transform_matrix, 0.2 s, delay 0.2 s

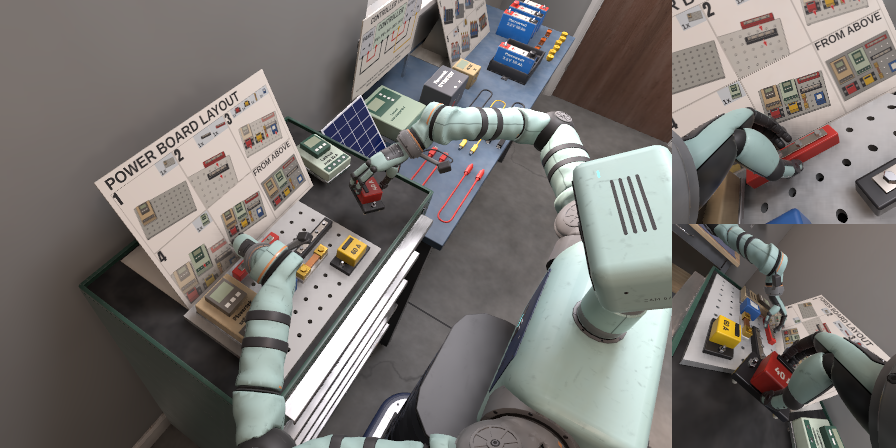R 476 -179 108, 17 26 -95, 53 79 31, 44, tips 12 9 104, 17 66 105, 3 66 105. L 593 63 38, 11 -39 -91, -99 -4 -10, 27, tips 13 -20 104, 18 -59 105, 3 -60 105. Base. Camera 221 463 830, 28 -56 -78, -83 -55 10
right matrix: -0.828 0.535 0.171 0.476 0.561 0.787 0.255 -0.179 0.002 0.308 -0.952 0.108; gripper: 0.044; thumb: 0.012 0.009 0.104; index: 0.017 0.066 0.105; middle: 0.003 0.066 0.105
left matrix: 0.000 -0.994 0.109 0.593 -0.920 -0.043 -0.390 0.063 0.392 -0.100 -0.914 0.038; gripper: 0.027; thumb: 0.013 -0.020 0.104; index: 0.018 -0.059 0.105; middle: 0.003 -0.060 0.105
base: 0.000 0.000 0.000

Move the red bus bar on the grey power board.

right matrix: -0.829 0.533 0.171 0.476 0.560 0.788 0.256 -0.179 0.002 0.308 -0.951 0.108; gripper: 0.029; thumb: 0.013 0.021 0.103; index: 0.018 0.058 0.104; middle: 0.003 0.063 0.104
left matrix: 0.000 -0.994 0.109 0.593 -0.920 -0.043 -0.389 0.063 0.392 -0.100 -0.915 0.033; gripper: 0.005; thumb: 0.013 -0.028 0.103; index: 0.018 -0.053 0.105; middle: 0.003 -0.056 0.105
